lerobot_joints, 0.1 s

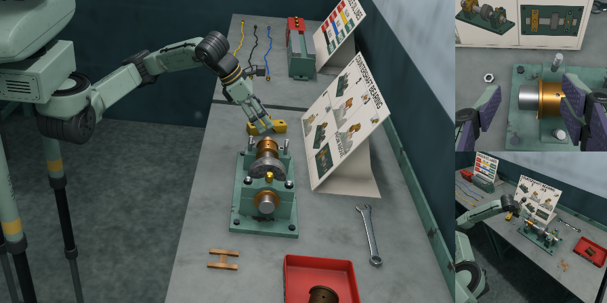R joints -77 88 60 122 -77 -89 136, 729 141 1019, 62 3 -78, 5 -100 0, 62. Torso joints 619. Base. Camera 683 -1016 1651, -3 84 -55, 99 8 6
{"j1.pos": -77.4, "j2.pos": 88.5, "j3.pos": 60.1, "j4.pos": 121.6, "j5.pos": -76.8, "j6.pos": -89.1, "j7.pos": 136.4, "grip.pos": 52, "t1.pos": 619.0, "forward.pos": 0.0, "left.pos": 0.0, "turn_left.pos": 0.0}

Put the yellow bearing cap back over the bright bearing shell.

{"j1.pos": -81.3, "j2.pos": 87.3, "j3.pos": 60.1, "j4.pos": 117.3, "j5.pos": -74.7, "j6.pos": -88.6, "j7.pos": 140.0, "grip.pos": 52, "t1.pos": 619.1, "forward.pos": -0.1, "left.pos": -0.2, "turn_left.pos": 0.0}
